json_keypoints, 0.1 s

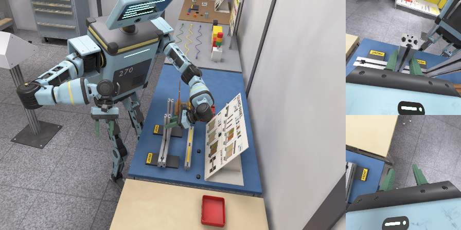R 407 -386 229, 33 -34 -88, -36 -91 21, 48. L 478 -64 161, -65 -56 -51, -65 76 0, 30. Base. Camera 1202 -784 1043, -54 56 -63, 68 73 6
{"right": {"points": [367.4, -345.8, 334.7, 419.3, -355.5, 221.8, 394.7, -416.9, 236.0]}, "left": {"points": [557.0, 3.7, 221.2, 462.3, -44.9, 160.6, 494.6, -82.6, 160.6]}, "base": [0.0, 0.0, 0.000]}

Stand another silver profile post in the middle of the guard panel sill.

{"right": {"points": [367.2, -345.9, 334.7, 419.3, -355.6, 221.8, 394.6, -416.9, 235.9]}, "left": {"points": [557.0, 3.6, 216.0, 471.5, -55.7, 155.3, 485.3, -71.7, 155.3]}, "base": [0.1, 0.1, 0.000]}
